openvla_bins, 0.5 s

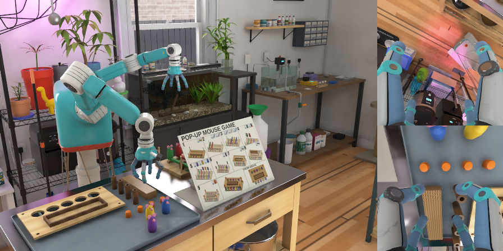R -160 196 1396, 1 95 30, -99 -3 12, 65, tips 0 -40 123, 39 0 123, 0 39 123, -40 0 123. L -80 -224 2096, 2 96 29, 35 27 -90, 126, tips 0 73 123, 73 0 123, 0 -73 123, -73 0 123. Base. Camera 1625, -2 -96 -29

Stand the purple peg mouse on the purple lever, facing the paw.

144 160 40 128 128 128 133 128 128 128 128 128 128 128 128 128 128 128 128 128 128 128 128 128 128 255 128 128 128 128 128 128 128 128 128 128 128 128 128 128 128
